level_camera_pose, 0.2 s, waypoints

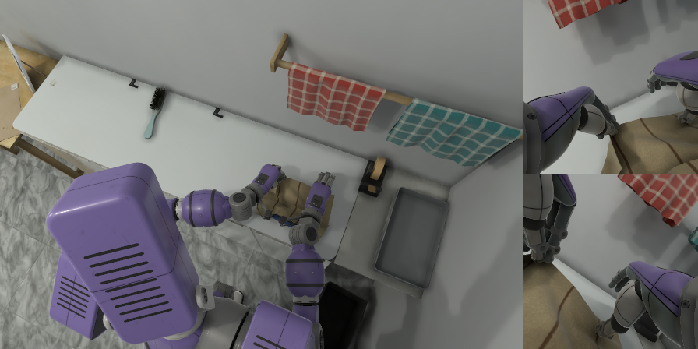R 113 1121 381, 26 81 53, 32 -59 74, 70, tips 15 4 124, 21 89 126, 4 89 125, -12 89 121. L -22 1106 412, 38 88 28, -36 42 -83, 0, tips 14 -44 125, 22 -50 125, 3 -50 126, -13 -47 122. Base. Camera 1965, -8 93 36, 100 8 0
R528780345526581553532441574070t500500500i500500500m500500500r500500500 L495777353538588528464542417000t500500500i500500500m500500500r500500500 B500500500

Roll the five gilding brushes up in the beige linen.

R528779344524582551533443575052t500512501i500490500m500489501r500489500 L495777354538588528462543418000t502484494i498510496m501506497
